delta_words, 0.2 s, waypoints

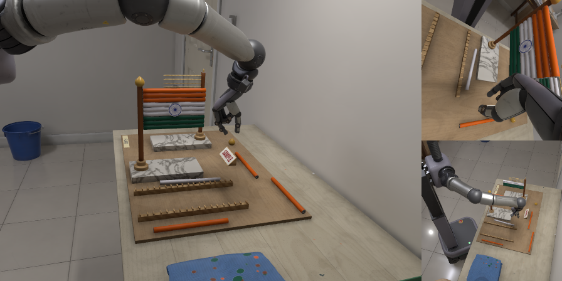R 72 292 804, 34 94 -5, -86 33 40, 11, tips 12 23 104, 13 56 105, 6 36 62, -9 34 55. Base. Camera 1257, 2 37 93, 100 -6 0

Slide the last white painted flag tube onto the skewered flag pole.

R left 1 down 29 near 3 tipaway 2 cw 13 tipright 1 open 1t500500500i500500500m500500500r500500499 B500500500
